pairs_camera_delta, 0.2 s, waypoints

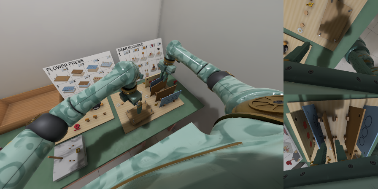R 153 -116 686, -12 68 72, 61 62 -49, 24. L -54 50 497, -1 61 79, 68 58 -44, 110. Base. Camera 1441, 0 -61 -79

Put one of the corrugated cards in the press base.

R: position x=+0 y=+7 z=+9 | base forward=+0 left=+0 turn_left=+0.0
